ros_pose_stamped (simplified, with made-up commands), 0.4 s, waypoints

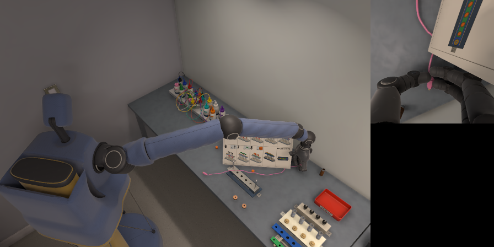R 485 -1168 10, 0 0 -100, 95 30 0, 0, tips 0 -13 160, 15 3 158, -15 11 160. Base. Camera -585 -845 1402, 67 24 -70, 23 -97 -10
pose: {position: {x: 0.4846, y: -1.1682, z: 0.0096}, orientation: {x: 0.592, y: 0.806, z: 0.001, w: 0.001}}
gripper: {position: 0.0000}
thumb: {thumb_x: 0.0000, thumb_y: -0.0134, thumb_z: 0.1600}
index: {index_x: 0.0152, index_y: 0.0034, index_z: 0.1582}
middle: {middle_x: -0.0152, middle_y: 0.0114, middle_z: 0.1601}
base: {forward: 0.0000, left: 0.0000, turn_left: 0.000}

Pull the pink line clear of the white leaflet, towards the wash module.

pose: {position: {x: 0.4800, y: -1.1688, z: 0.0107}, orientation: {x: 0.597, y: 0.802, z: 0.008, w: 0.017}}
gripper: {position: 0.0004}
thumb: {thumb_x: 0.0000, thumb_y: 0.0096, thumb_z: 0.1420}
index: {index_x: 0.0152, index_y: -0.0090, index_z: 0.1496}
middle: {middle_x: -0.0152, middle_y: -0.0091, middle_z: 0.1486}
